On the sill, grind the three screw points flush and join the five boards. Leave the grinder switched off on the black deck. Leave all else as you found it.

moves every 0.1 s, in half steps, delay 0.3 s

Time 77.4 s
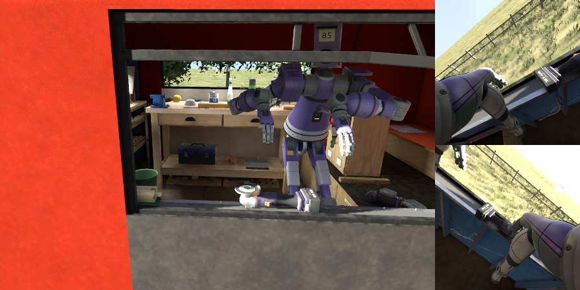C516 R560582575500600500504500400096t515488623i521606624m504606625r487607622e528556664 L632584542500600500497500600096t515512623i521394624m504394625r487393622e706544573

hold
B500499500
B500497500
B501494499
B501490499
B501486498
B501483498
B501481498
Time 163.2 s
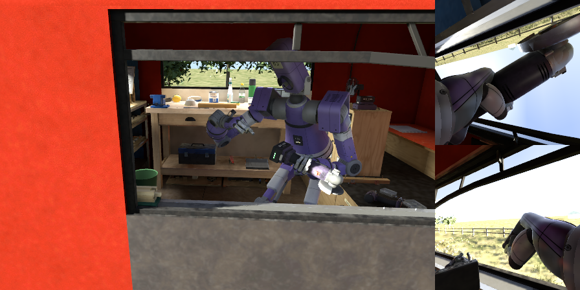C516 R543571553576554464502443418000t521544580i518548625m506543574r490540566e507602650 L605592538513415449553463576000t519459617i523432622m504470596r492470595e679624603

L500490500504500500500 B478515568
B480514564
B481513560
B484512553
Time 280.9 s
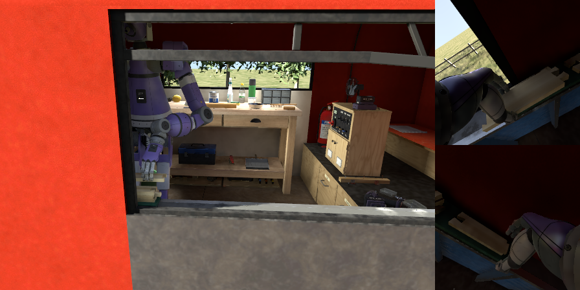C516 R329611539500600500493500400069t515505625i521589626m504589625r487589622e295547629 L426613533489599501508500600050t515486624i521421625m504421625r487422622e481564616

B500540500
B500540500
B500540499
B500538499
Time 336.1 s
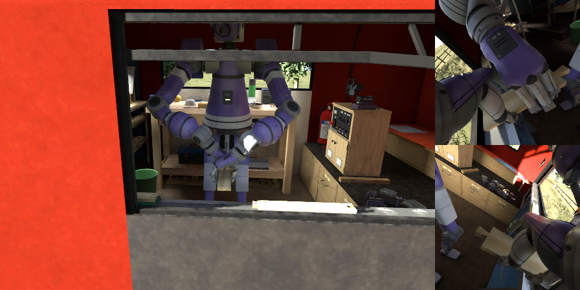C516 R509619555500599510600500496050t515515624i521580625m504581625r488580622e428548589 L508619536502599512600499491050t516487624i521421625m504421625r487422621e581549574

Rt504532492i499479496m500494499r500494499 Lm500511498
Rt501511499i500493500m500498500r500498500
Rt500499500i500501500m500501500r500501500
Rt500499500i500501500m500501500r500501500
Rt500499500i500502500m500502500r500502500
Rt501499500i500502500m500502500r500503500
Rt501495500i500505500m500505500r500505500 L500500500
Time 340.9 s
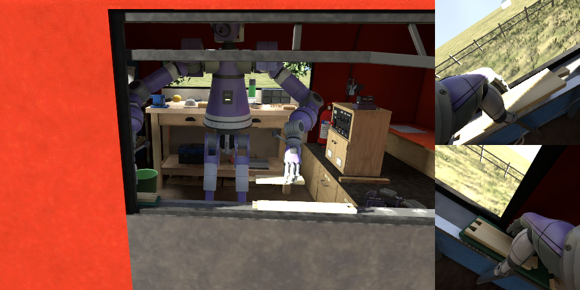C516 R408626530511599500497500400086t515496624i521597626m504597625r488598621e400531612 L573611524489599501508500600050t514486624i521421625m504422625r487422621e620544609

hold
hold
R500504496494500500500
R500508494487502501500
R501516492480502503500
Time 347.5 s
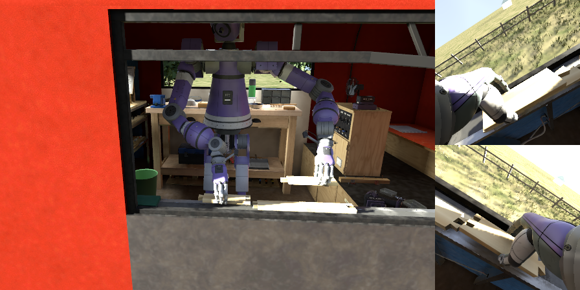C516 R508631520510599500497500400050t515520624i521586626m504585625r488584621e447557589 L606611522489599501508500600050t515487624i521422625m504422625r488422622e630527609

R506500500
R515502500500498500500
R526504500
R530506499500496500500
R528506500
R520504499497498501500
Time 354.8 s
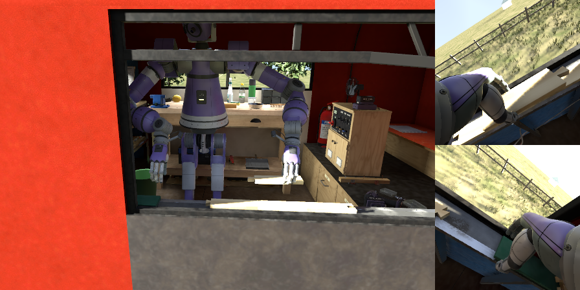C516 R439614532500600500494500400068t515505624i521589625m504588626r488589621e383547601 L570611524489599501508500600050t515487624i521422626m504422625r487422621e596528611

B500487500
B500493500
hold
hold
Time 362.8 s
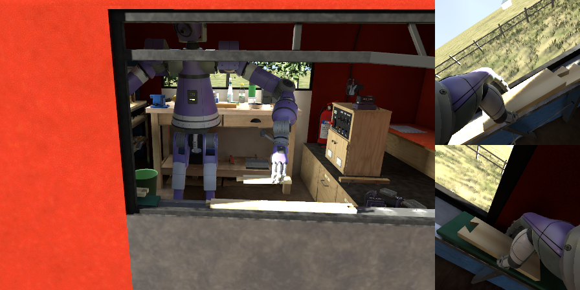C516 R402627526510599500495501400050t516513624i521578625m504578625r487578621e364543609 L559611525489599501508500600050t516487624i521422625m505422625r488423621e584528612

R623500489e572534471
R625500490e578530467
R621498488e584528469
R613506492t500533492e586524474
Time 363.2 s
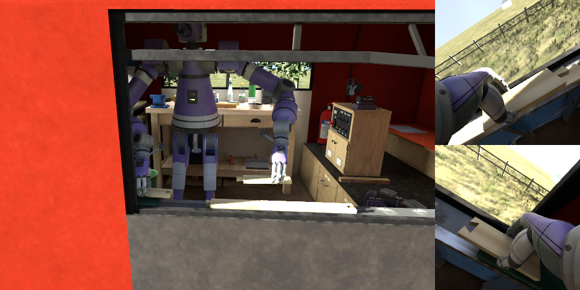C516 R428627524510599500495500400050t516513624i521578625m504578625r487578621e377553605 L559611525489599501508500600050t516487624i521422625m505422625r488423621e584528612

R591520494e577516479
R560526496
R530518499
R509504499
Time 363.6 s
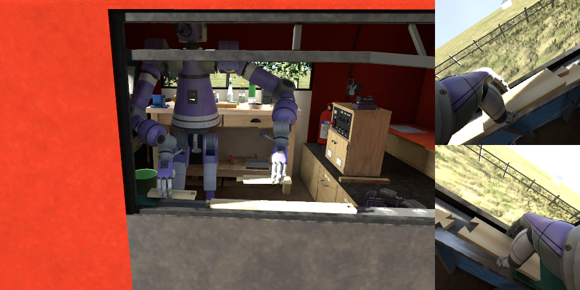C516 R453628522511599500495500400050t516513624i521578625m504578625r487578621e395559598 L559611525489599500508500600050t516487624i521422625m505422625r488423621e584528612

hold
hold
hold
hold
hold
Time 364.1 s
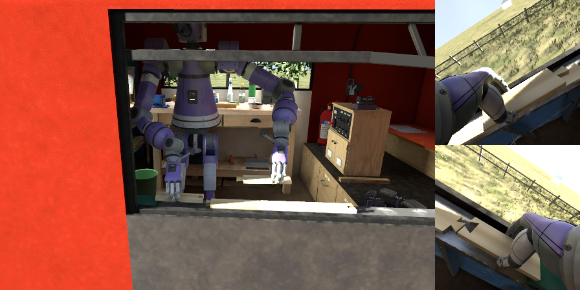C516 R459631521510599499495500400050t515513624i521578625m504578625r487578621e403561597 L559611525489599501508500600050t516487624i521422625m505422625r488423621e584528612

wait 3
R506500500
R515502500
R525504502500498500500
R530504501
R528504500
R522504500
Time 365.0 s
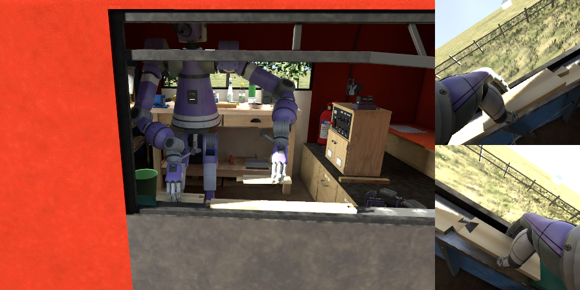C516 R461631521511599500495500400050t515513624i521578625m504578625r487578621e404561597 L559611525489599501508500600050t516487624i521422625m505422625r488423621e584528612

R513506501501498498500
R507504499
R501504498500500500500
R501506498
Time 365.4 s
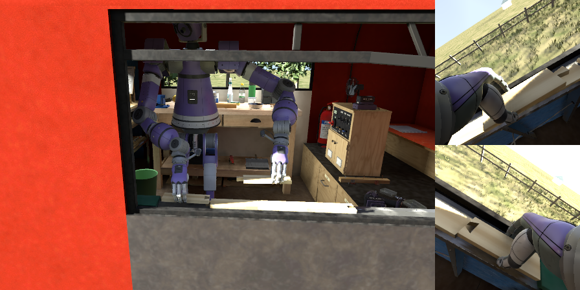C516 R466632521510599500496500400050t515513624i521578625m504578625r487578621e409561596 L559611525489599501508500600050t516487624i521422625m505422625r488423621e584528612

R501508498
R500508500
R500510500
R500510500
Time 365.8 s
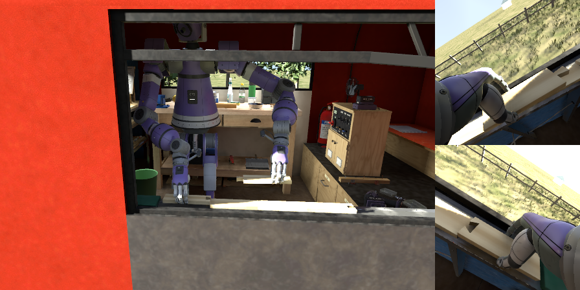C516 R467634521511599500497500400050t515513624i521578625m504578625r487578621e410561596 L559611525489599501508500600050t516487624i521422625m505422625r488423621e584528612

R500510500
R499508502
R499506502
R500504500
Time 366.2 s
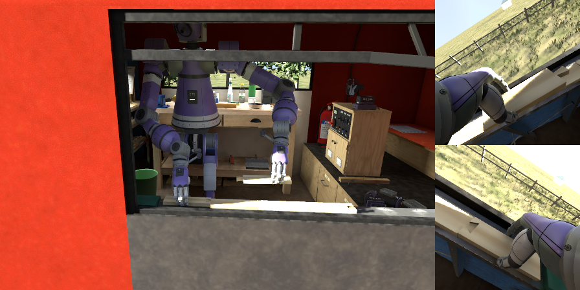C516 R467636521511599500497500400050t515513624i521578625m504578625r487578621e412562596 L559611525489599501508500600050t516487624i521422625m505422625r488423621e584528612

hold
hold
R500500500
hold
hold
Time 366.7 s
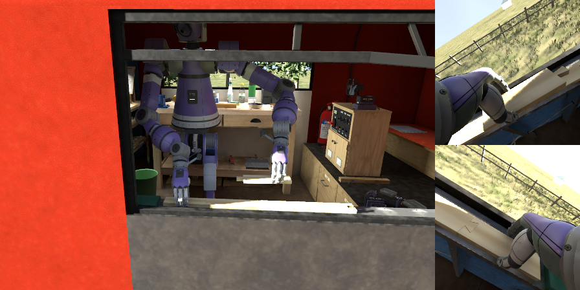C516 R467637521511599500497500400050t515513624i521578625m504578625r487578621e412562596 L559611525489599501508500600050t516487624i521422625m505422625r488423621e584528612

hold
Rt500528494i499484497m501492498r501496500 Lt501467492i500519496m500510497r500504500
Rt500512498i499493499m500497499r501498500
Rt500499500i500501500m500501500r500501500
Rt500499500
Rt500499500i501502500m500502500r499502500
Rt500499500i500502500m500502500r500502500
Rt500496500i500504500m500504500r500505500
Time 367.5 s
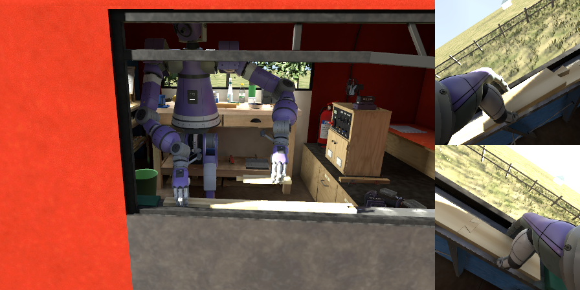C516 R467637521511599500497500400052t515512624i521579625m504579625r488578622e412562596 L559611525489599501508500600050t516487624i521422625m504422625r488422622e584528612

Rt500492500i500509500m500508500r500509500
Rt500495500i500506500
hold
R500498500
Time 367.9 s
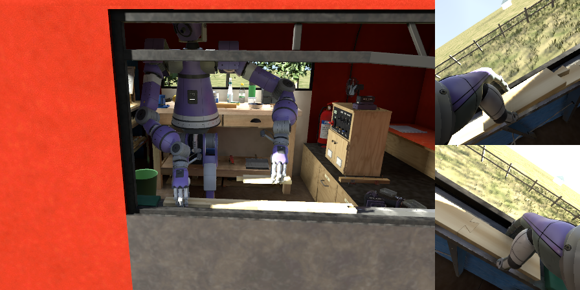C516 R467637521511599500497500400057t515509624i521582625m504582625r488581621e412562596 L559611525489599501508500600050t516487624i521422625m504422625r488422622e584528612

R498478499t500501500
R494452500
R469442507 L498500499
R436446513499500502500
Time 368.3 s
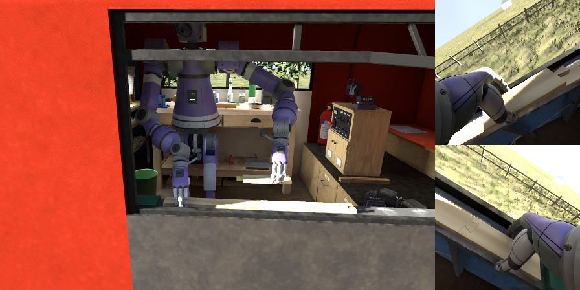C516 R467637521511599500497500400069t515504624i521588625m504588625r487589621e412562596 L559611525489599501508500600050t516487624i521422625m504422625r488422622e584528612

R407458516500502504500e409486522
R390470521500502504500e403478526 L500502500
R385476523502500505500 L500504500
R383476524502500505500 L500504500
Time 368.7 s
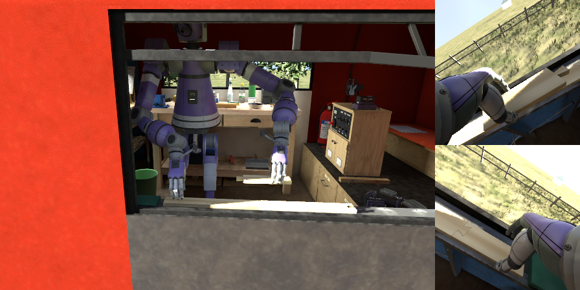C516 R460626523510599499497500400068t515505624i521588625m504589625r487589621e402561598 L559611525488599501508500600050t516487624i521422625m504422625r488422622e584528612

R383476522500502504500
R381476523500502506500 L500502500501500498500
R385478523e420448532 L500504500
R381476521500502504500e422440533
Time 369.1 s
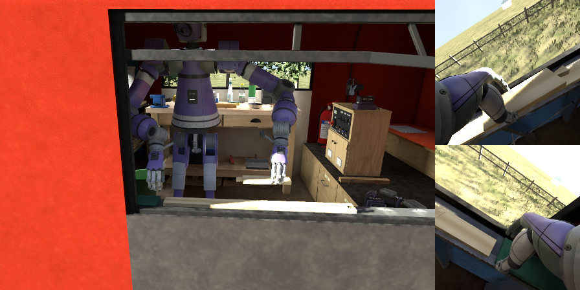C516 R436620527507600500496500400068t515505624i521588625m504589625r487589621e381556605 L559612525488599501508500600050t516487624i521422625m504422625r488422622e583528612

R397478519502502505500 L500502500
R413482517
R439488512501500503500 L500502500
R458492507
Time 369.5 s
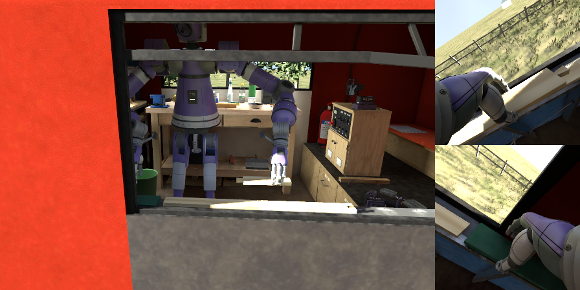C516 R410615532503600499495499400068t515505624i521588625m504589625r487589621e364545613 L559613525489599501508500600050t516487624i521422625m504422625r488422622e583529612

R480496503499500502500
hold
hold
hold
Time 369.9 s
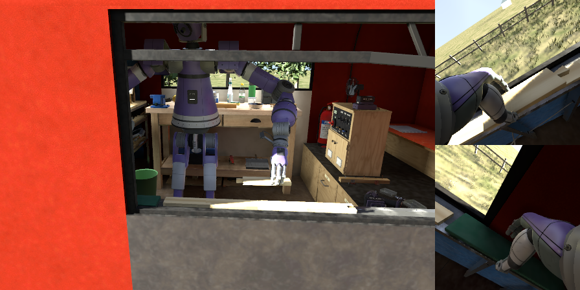C516 R396611535501600500494500400068t515505624i521588625m504589625r487589621e356537617 L559613525489599501508500600050t516487624i521422625m504422625r488422622e583529612

hold
B500502500
Lm500510498r500505499 B500506500
R502500501 B500509500
B500512500
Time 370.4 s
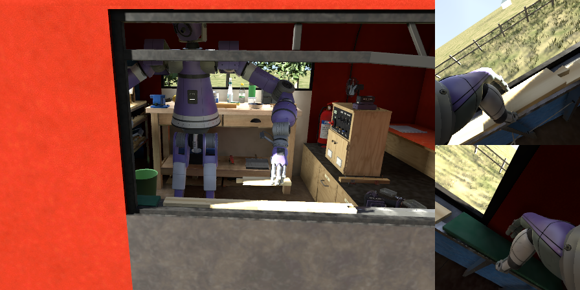C516 R395611535500600499494499400068t515505624i521588625m504589625r487589621e356537618 L559613525489599501508500600050t516487624i521422625m504422625r488422622e583529612

B500515500
B500518500
B500521500
B500524500
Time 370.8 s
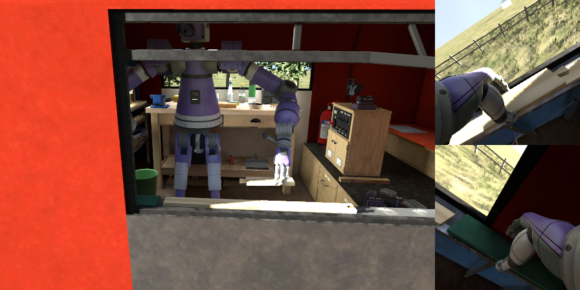C516 R399611534500600499494499400068t515505624i521588625m504589625r487589621e359537618 L563613525489599501508500600050t516487624i521422625m504422625r487423622e586529612

B500527500
B500528500
B500531500
B500532500
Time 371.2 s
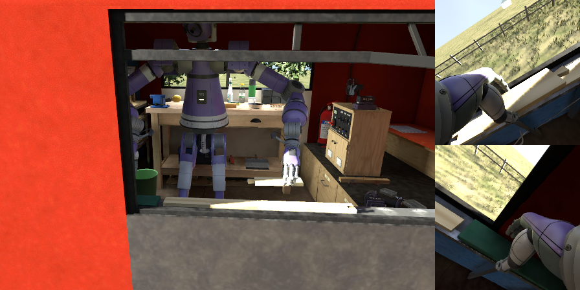C516 R409611534500600499494499400068t515505624i521588625m504589625r487589621e368537617 L573613524489599501508500600050t516487624i521422625m504422625r487423622e595529611

B499534500
B499536500
B500538500
B500539501
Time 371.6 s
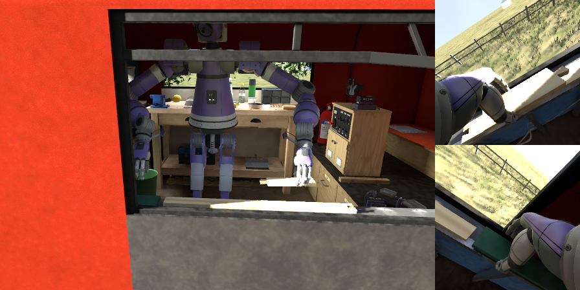C516 R422611533500600499494499400068t515505624i521588625m504589625r487589621e381537616 L586613523489599501508500600050t516487624i521422625m504422625r487423622e608529610

B500539501
B500540500
B500540500
B500540500
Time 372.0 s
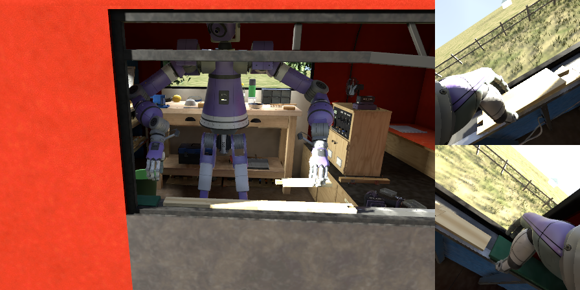C516 R439611532500600499494499400068t515505624i521588625m504589625r487589621e397537615 L603613522489599501508500600050t516487624i521422625m504422625r487423622e624529609

R500500500 B500540500
B500539500
B500538500
B500536500
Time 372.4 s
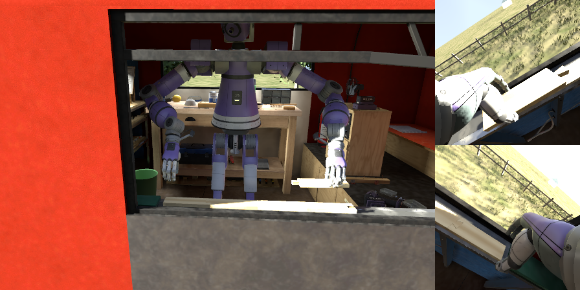C516 R456611531500600499494499400068t515505624i521588625m504589625r487589621e414537614 L620613521489599501508500600050t516487624i521422625m504422625r487423622e642529608

B499535500
B499533500
B500532500
B500530500
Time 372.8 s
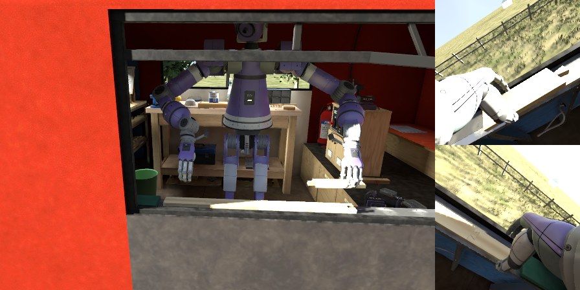C516 R472611530500600499494499400068t515505624i521588625m504589625r487589621e431537613 L636613520489599501508500600050t516487624i521422625m504422625r487423622e658529607

B500528500
B500525500
B500522500
B500519500
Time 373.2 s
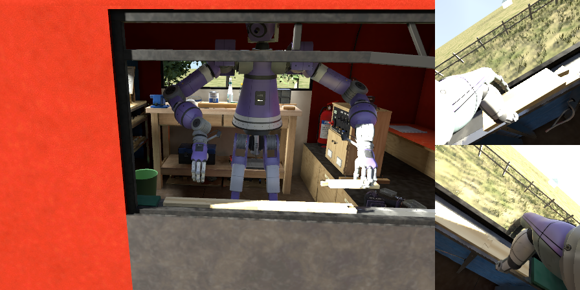C516 R486611529500600499494499400068t515505624i521588625m504589625r487589621e444537612 L650613520489599501508500600050t516487624i521422625m504422625r487423622e672529607

B500516500
B500514500
B500510500
B500507500
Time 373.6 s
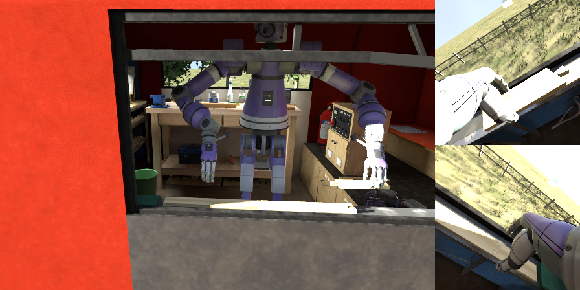C516 R495611529500600499494499400068t515505624i521588625m504589625r487589621e454537612 L659613519489599501508500600050t516487624i521422625m504422625r487423622e682529606

hold
hold
hold
L516512492
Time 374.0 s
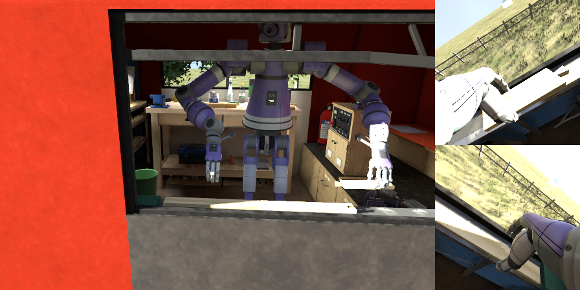C516 R499611528500600499494499400068t515505624i521588625m504589625r487589621e459537611 L663613519489599501508500600050t516487624i521422625m504422625r487423622e686529606

L538526481500502500500
L561542471499502502500
L577550464499502502500
L570556466
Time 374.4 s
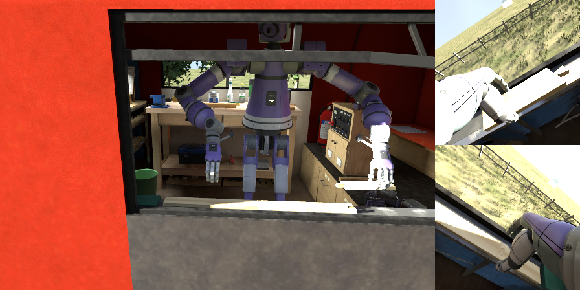C516 R499611528500600499494499400068t515505624i521588625m504589625r487589621e459537611 L665615518489599501508500600050t516487624i521422625m504422625r487423622e686529605

L552558473498502499500
L535552484498502499500
L515530495
hold
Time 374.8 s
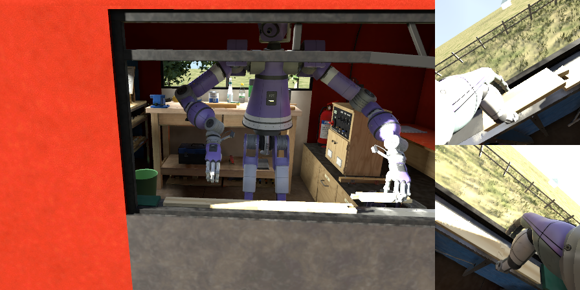C516 R499611528500600499494499400068t515505624i521588625m504589625r487589621e459537611 L679626511488599501509500600050t516487624i521422625m504422625r487423621e678537597

hold
hold
L500500500
hold
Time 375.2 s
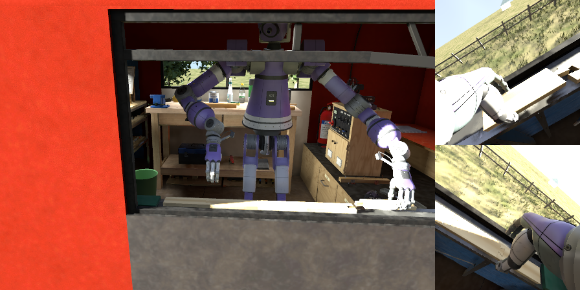C516 R499611528500600499494499400068t515505624i521588625m504589625r487589621e459537611 L682631509488599500510501599050t516487624i521422625m504422625r487423621e670543590

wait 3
L494500500
L485502500
L476504501500502500500
L470504501
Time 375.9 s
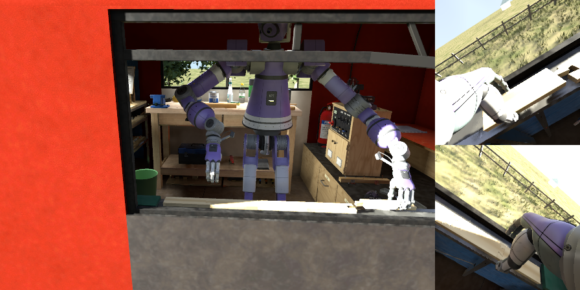C516 R499611528500600499494499400068t515505624i521588625m504589625r487589621e459537611 L682631509488599500510501600050t516487624i521422625m504422625r487423621e670543590

L471504501
L478504500
L487504499
L494504498
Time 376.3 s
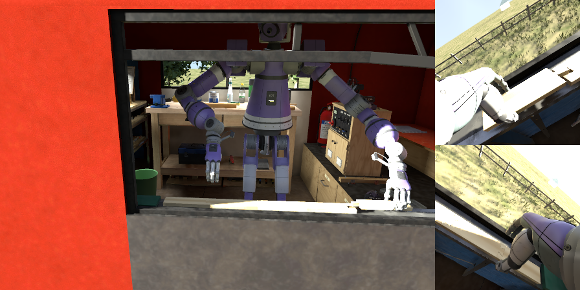C516 R499611528500600499494499400068t515505624i521588625m504589625r487589621e459537611 L678632509488599501511501599050t516487624i521422625m504422625r487423621e671544592

L496504499
L498506499
L500508500
L500508500
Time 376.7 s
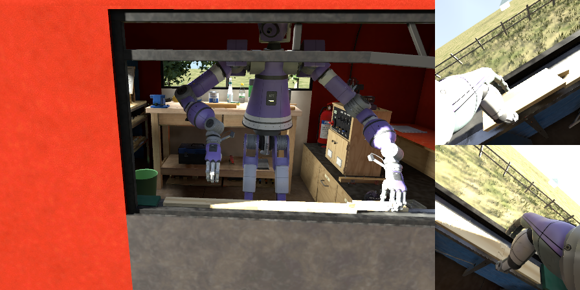C516 R499611528500600499494499400068t515505624i521588625m504589625r487589621e459537611 L675633509488599501511501599050t516487624i521422625m504422625r487423621e670544592

L500510500
L500510500
L500510500
L500508500
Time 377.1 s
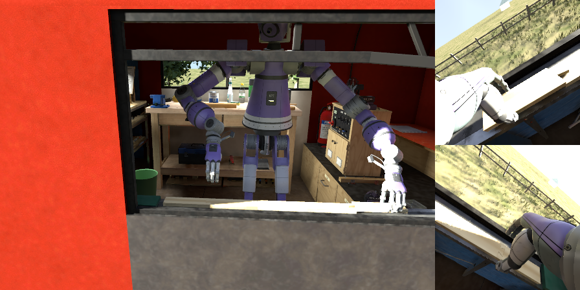C516 R499611528500600499494499400068t515505624i521588625m504589625r487589621e459537611 L675635509488599501511501599050t516487624i521422625m504422625r487423621e669545591

L500506500
L500504500
hold
hold
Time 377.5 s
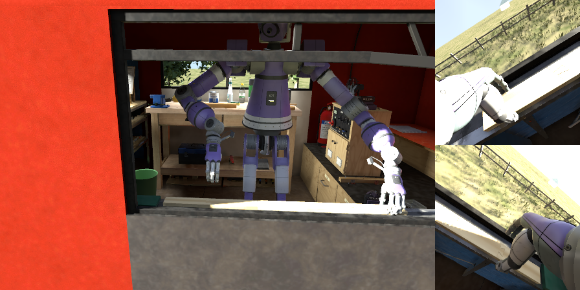C516 R499611528500600499494499400068t515505624i521588625m504589625r487589621e459537611 L675637509488599500511501599050t516487624i521422625m504422625r487423621e666547590

L500500500
hold
hold
hold
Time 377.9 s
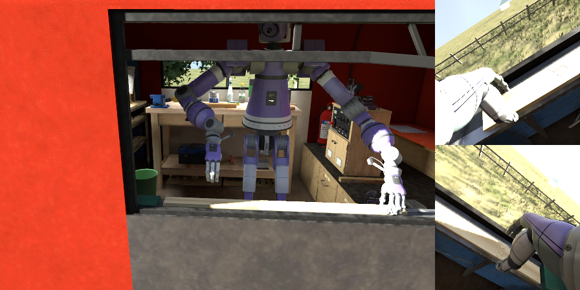C516 R499611528500600499494499400068t515505624i521588625m504589625r487589621e459537611 L675637509488599501511501599050t516487624i521422625m504422625r487423621e666547589

L500500500
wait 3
Lt500469493i499518496m500509498
Lt500485498i500509499m500504499r500502500
Lt500501500i501500500m501500500r500499500
Li500499500m500499500
Lt500501500i500498500m500498500r500498500
Lt500501500i500498500m500498500r500498500
Lt500502500i500497500m500497500r500496500
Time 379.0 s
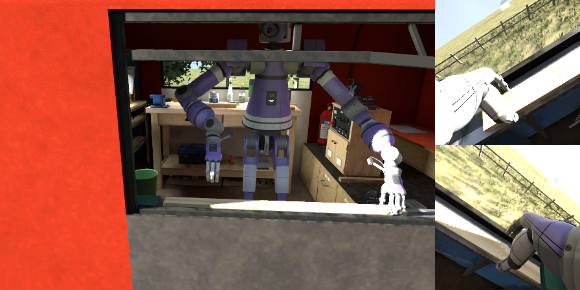C516 R499611528500600499494499400068t515505624i521588625m504589625r487589621e459537611 L675637509488599501511501599052t516488624i521421625m504422625r487422622e666547589

Lt500508500i500492500m500492500r500491500
Lt499506500i500493500
Lt499503500r500494500
hold
L500484500
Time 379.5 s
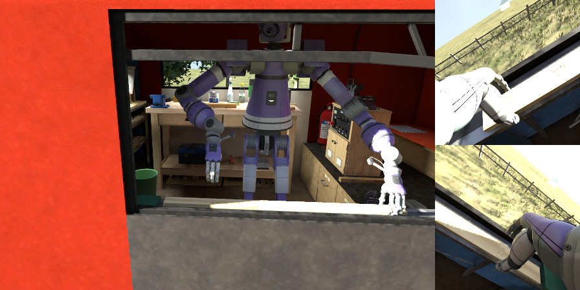C516 R499611528500600499494499400068t515505624i521588625m504589625r487589621e459537611 L675637509488599500511501599061t516492625i521416625m504417625r487417622e666547590

L503460499t500499500
L504436510501500498500
L504418527500498494500
L501412546501496492500
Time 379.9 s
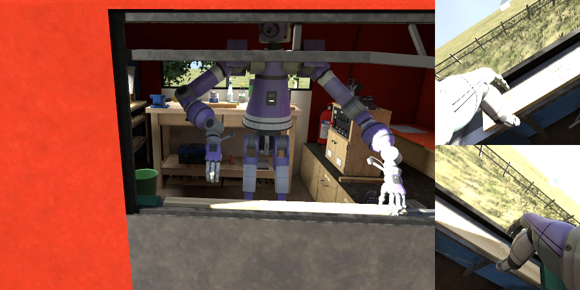C516 R499611528500600499494499400068t515505624i521588625m504589625r487589621e459537611 L674635509488599500511501599068t515495625i521412625m504412625r487411622e668546590

L498416564500494489500
L498426568500494489500
L496448552501496492500
L499472530501498496500
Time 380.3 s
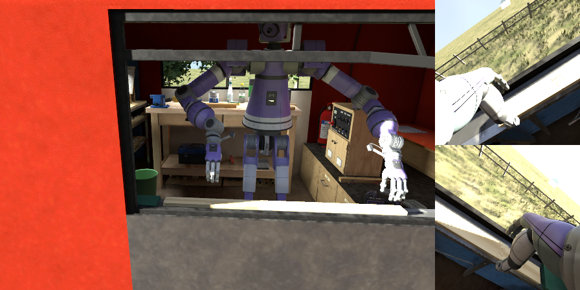C516 R499611528500600499494499400068t515505624i521588625m504589625r487589621e459537611 L676620514493600500509500600068t515495624i521412625m504412625r487411622e683532600

L500488511501500498500
hold
hold
hold
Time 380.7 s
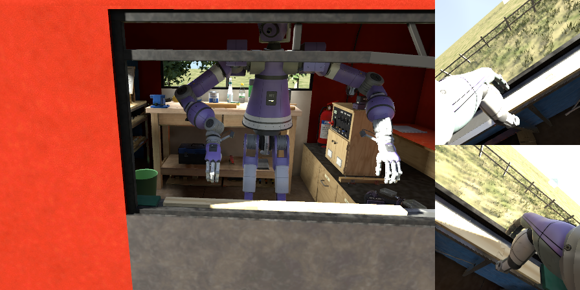C516 R499611528500600499494499400068t515505624i521588625m504589625r487589621e459537611 L675608525500600500506500600068t515495625i521412625m504412625r487411622e692518609

hold
hold
hold
hold
